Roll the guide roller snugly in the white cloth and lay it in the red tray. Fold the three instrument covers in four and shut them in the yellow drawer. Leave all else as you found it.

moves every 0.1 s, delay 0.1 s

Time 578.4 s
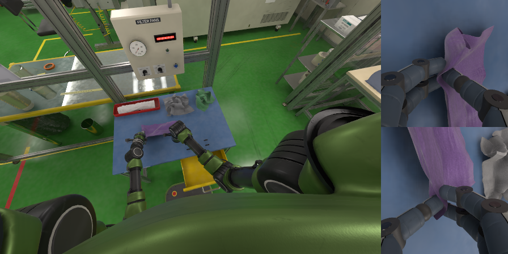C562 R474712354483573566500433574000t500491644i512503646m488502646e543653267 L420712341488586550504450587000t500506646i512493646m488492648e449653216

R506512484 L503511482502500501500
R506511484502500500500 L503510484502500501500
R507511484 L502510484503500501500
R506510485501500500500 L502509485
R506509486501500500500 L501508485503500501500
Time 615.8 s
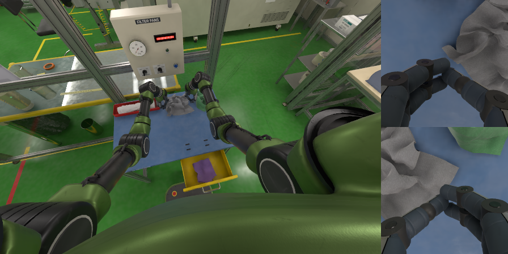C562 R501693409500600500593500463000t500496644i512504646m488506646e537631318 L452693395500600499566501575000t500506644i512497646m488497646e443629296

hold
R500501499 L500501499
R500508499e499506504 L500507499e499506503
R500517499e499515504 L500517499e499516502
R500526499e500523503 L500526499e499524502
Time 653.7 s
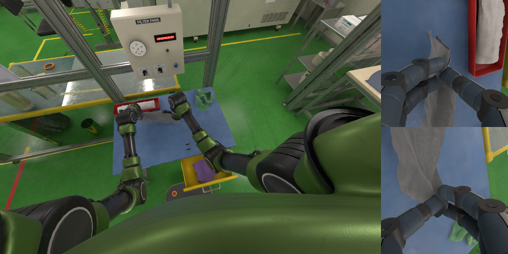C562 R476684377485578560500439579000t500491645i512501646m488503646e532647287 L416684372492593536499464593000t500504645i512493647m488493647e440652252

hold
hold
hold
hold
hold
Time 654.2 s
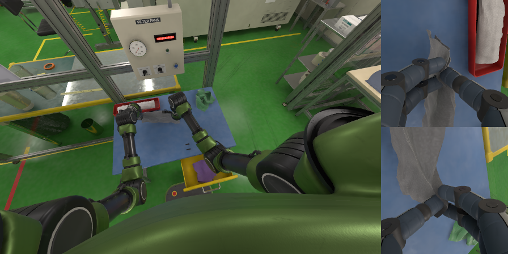C562 R476684377485578560500439579000t500491645i512501646m488503646e532647287 L416684372492593536499464593000t500504645i512493647m488493647e440652252

hold
hold
hold
hold
hold
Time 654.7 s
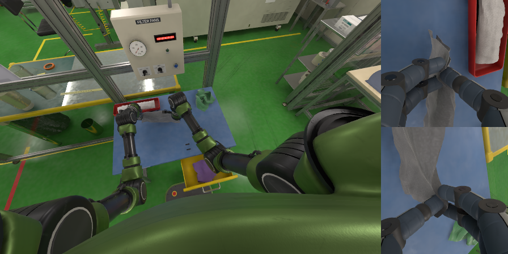C562 R476684377485578560500439579000t500491645i512501646m488503646e532647287 L416684372492593536499464593000t500504645i512493647m488493647e440652252

hold
R500506502 L500506502
R500513505 L500513504501500501500
R501520503 L500520502503500501500
R502522498 L501521497505500502500
R502521490 L502522489505500501500
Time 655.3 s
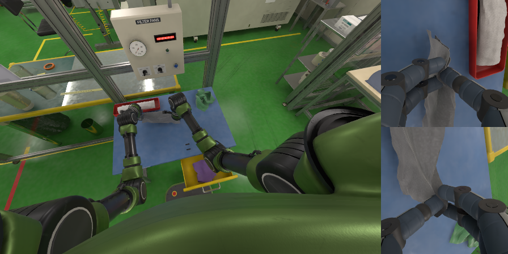C562 R476689378485578560500439579000t500491645i512501646m488503646e532647287 L416689373491592538499462593000t500504645i512493647m488493647e440652251

R503520483502500501500 L503520483505500501500
R503519479 L503520480504500501500
R503519478503500501500 L503520478504500501500
R503519478 L503519478503500501500
R503520478503500501500 L503519478503500501500
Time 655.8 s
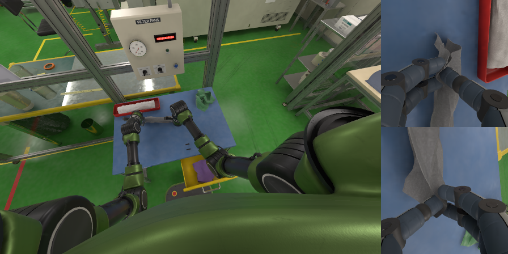C562 R477697372485577562501437578000t500491645i512501646m488503646e536650280 L416697367490589543500456590000t500504645i512493647m488493647e442654241

R503519478 L503519478503500501500
R503518478503500501500 L503518477
R503518477 L503518477503500501500
R504518477503500501500 L504518477
R503518477 L504518477503500501500
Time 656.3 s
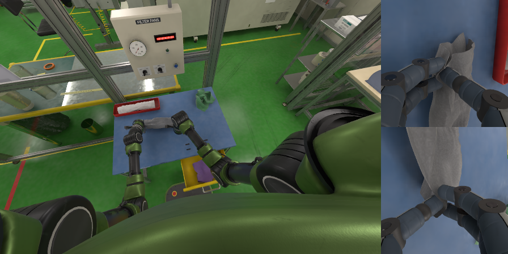C562 R478705363484575565501435576000t500491645i512501646m488503646e541653272 L417705358488588547500453588000t500504645i512493647m488493647e445654232

R504518476502500501500 L503517477
R504517476502500500500 L503517475502500500500
R503516476 L503516475502500500500
R503515475502500500500 L503515475503500501500
R503514475 L503515475
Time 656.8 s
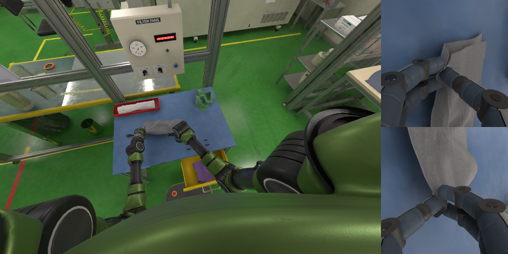C562 R479713354484573567502433574000t500491645i512501646m488503646e546654265 L419713348488586550501450587000t500504645i512493647m488493647e447654223

R504513474 L504514474
R504513474501500501500 L504513474501500500500
R504512473 L504511473
R504511474502500501500 L503509475
R502506481 L502507481
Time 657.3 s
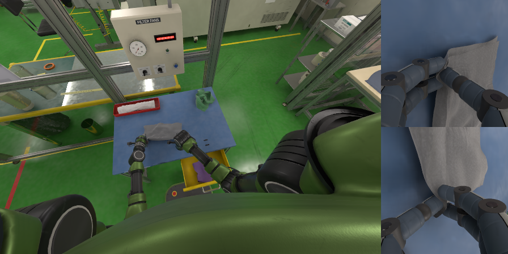C562 R480718343483571568502431573000t500491645i512501646m488503646e552654258 L420718338488585551501448586000t500504645i512493647m488493647e450652214

hold
hold
hold
hold
R501500499 L501499499
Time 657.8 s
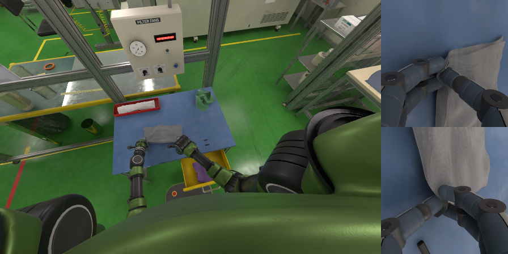C562 R480720340483570569502430572000t500491645i512501646m488503646e554654257 L420720334488585551501448586000t500504645i512493647m488493647e450652213

hold
hold
hold
R501499499 Lt500477486i500520490m500518491
R501498499t500514492i500491494m500492495 L501499499t500487491i500512493m500511494
Rt500499498i500508499m500507499 L501498499t500505498i500497498m500497498
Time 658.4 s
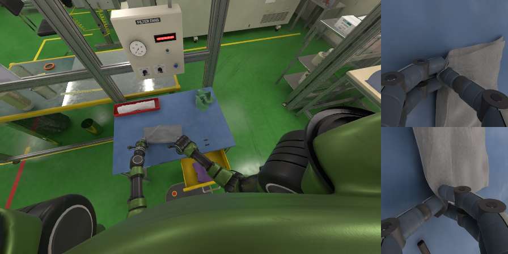C562 R481720340483571569502430572000t500491645i512502646m488503646e554654257 L420720334488585551501448586000t500504645i512493647m488492647e450652213

R500497498t500488501i500518500m500518501 L501498498t500518500i500487499m500487500
R500497498t500485502i500521501m500519501 L500497498t500520501i500484500m500484501
R500497498t500486502m500516501
R501497498t500494501i500508501m500507501 L500497498t500507501i500494501m500494501
R501497498i500502500m500502500 L501498498
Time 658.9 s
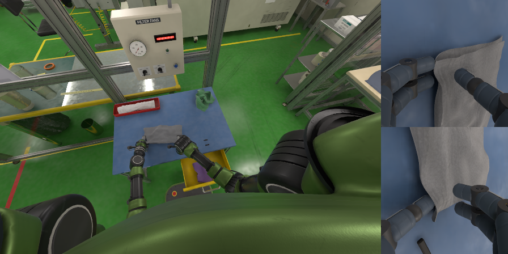C562 R480719339483571569502430572028t500477645i512522647m488522646e554654257 L420719334488585551501448586028t500523645i512478646m488478647e450652212

hold
Lt500499500
hold
hold
R501491495 L501491494
R502483490 L500483490
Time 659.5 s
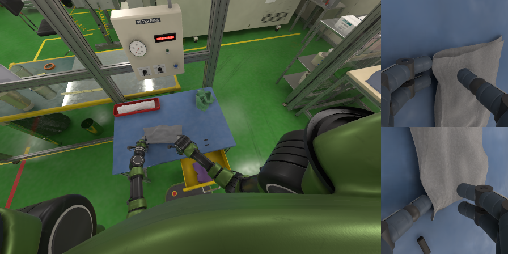C562 R481717338483571569502431572029t500477646i512522646m488522646e555654256 L421718333488585551501448586028t500523646i512478647m488478647e451651211

R501476489497502501500 L498476488498501501500
R500475491494505503500 L495474490495503501500
R497475497491508505500 L491474494492506501500
R495475502490511507500 L486475498489507501500
R493475506489512507500 L483475501488507501500
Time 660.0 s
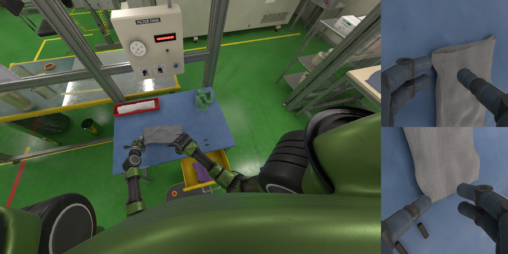C562 R480708336485575564511437577029t500477646i512522646m488522646e554654256 L418708330489588546506455589028t500523646i512478647m488478647e453651210

R493477508489511507500 L483476501488507501500
R494483506492508505500 L488482500492505501500
R498491502495504503500
hold
hold
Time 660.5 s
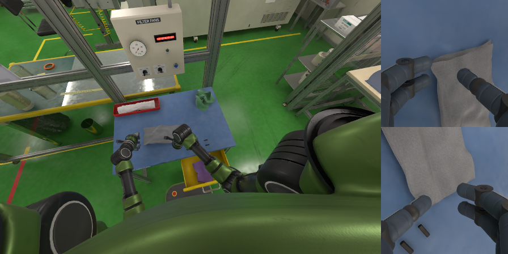C562 R478702338486581557524447581029t500477646i512522646m488522646e551654259 L414702330491593537512465593028t500523646i512478647m488478647e453652215

hold
hold
R500500500
hold
R499500500 L500500500
hold
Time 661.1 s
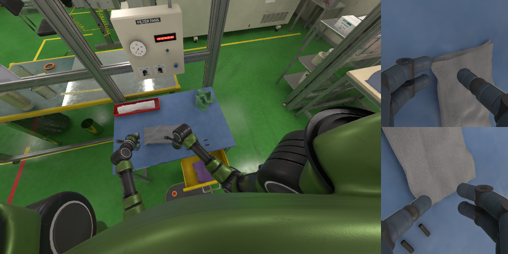C562 R478702338486581557524447581029t500477646i512522646m488522646e551654259 L413702330491593537512465593028t500523646i512478647m488478647e453652215

hold
hold
R509497509497506502500t500505500i500496500m500496500 L505499503498505501500t500504500i500496500m500496500
R517494519494513505500t500506500i500495500 L509499507496511502500t500512500i500488500m500488500
R523491527491518508500m500496500 L513499510494515503500t500516500i500484500m500485500
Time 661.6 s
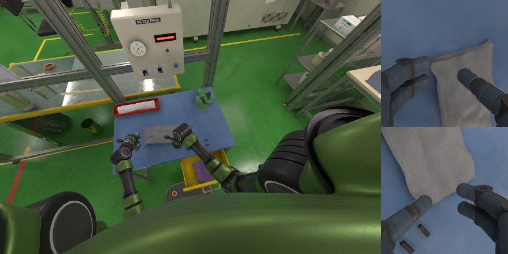C562 R480702341487582555529450581023t500480646i512520646m488520646e550654261 L414702331492593535517466593035t500527646i512475647m488474647e452652217

R525490529490520509500t500506500i500495500m500496500 L514499511493517503500
R525490529490520508500t500506500i500495500m500496500 L514499511493517503500
R526490528490520508500t500506500i500495500m500496500 L514498511493517503500
R525490528491520508500t500506500i500495500m500496500 L514498510493517503500i500499500
R525490528491520508500t500506500i500495500m500496500 L514498510493517504500
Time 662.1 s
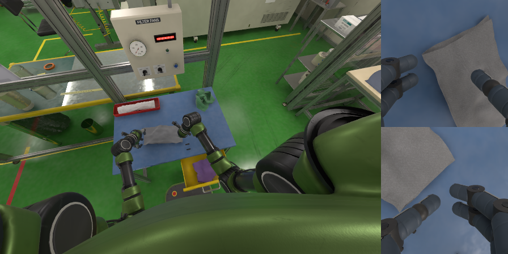C562 R490698352491588546557467575009t500488646i512513647m488515646e548654266 L420702336495596527541477588059t500539645i512462647m488463647e448654224

R525490529491520508500t500506500i500495500m500496500 L514498510493517503500
R526490530491520508500i500495500m500495500 L515499510493517503500
R526490530490520508500i500495500m500495500 L515500511493517503500
R527491531491521508500t500502500i500495500m500495500 L516501511493517503500
R528491533491521507500m500495500 L517502511494518502500
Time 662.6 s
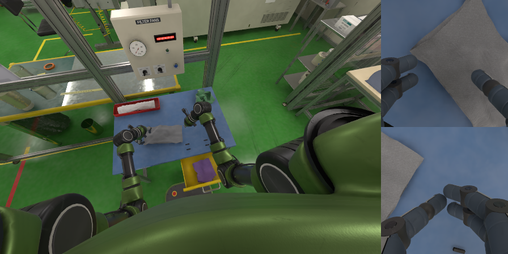C562 R501694365493593535580484558000t500494646i512506647m488508647e546653274 L426702340496598519562488577060t500539645i512462647m488463647e444654234

R529492535492522505500t500503499m500499500 L518503510495519501500
R530493538492522504500t500508496i500494497m500495498 L520505510495521501500
R530493540492522503500t500510494i500492496m500493496 L521507510495521501500
R531494541492522503500t500512493i500490495m500491496 L522508511495521501500
R531494541492522503500t500510495i500491496m500493497 L522508511495521500500
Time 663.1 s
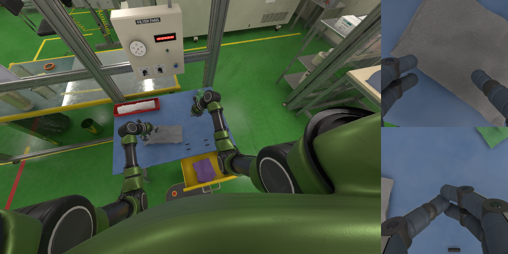C562 R513692381496597525595496532000t500498644i512504646m488505645e547649288 L434705345498599512582495557060t500539645i512462647m488463647e441654244

R531494540493522503500t500503498i500496498m500498499 L522508510495521500500
R531494540493522503500t500500501i500498499m500500501 L521507510495521500500
R531494540493522502500 L522507510495521500500
R531493541492522502500t500501500i500498500 L522507510495521500500
R531493541492522502500t500501499i500499500m500500499 L522508510495521500500
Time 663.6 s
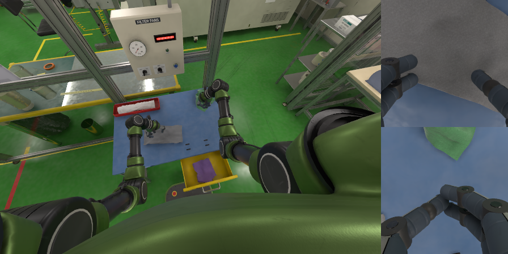C562 R526690397499599515600501500000t500496645i512504646m488506647e549643303 L443708349500600505595499530060t500539645i512462647m488463647e440651255

R530494538493521503500t500500499i500499500m500500499 L520507510495520501500
R522495527495515502500t500501499 L515505507496514500500
R512497513498508501500t500502499i500498499m500499500
hold
hold
